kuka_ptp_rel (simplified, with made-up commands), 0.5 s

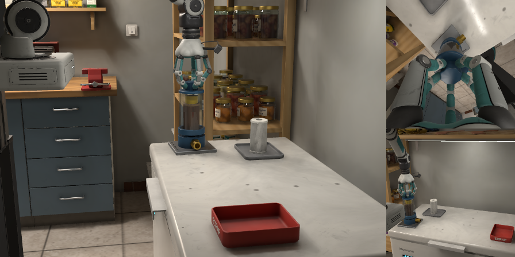R joints -14 26 109 0 45 -164, 551 128 226, 0 0 -100, -100 2 0, 41, tips 0 -28 146, 27 -8 146, 17 23 146, -17 23 146, -26 -9 146. Torso joints 818. Base. Camera 315 -1400 445, 15 96 -23, 99 -16 0

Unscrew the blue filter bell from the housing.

PTP_REL {A1 -0.02, A2 0.36, A3 -0.26, A4 -0.10, A5 0.20, A6 28.35}
GRIP(53.5)
SET_thumb({thumb_x 0.0, thumb_y -8.2, thumb_z 0.7})
SET_index({index_x 8.7, index_y -4.3, index_z 1.2})
SET_middle({middle_x 4.6, middle_y 6.9, middle_z 0.9})
SET_ring({ring_x -4.8, ring_y 6.7, ring_z 1.0})
SET_little({little_x -9.1, little_y -1.8, little_z 0.2})
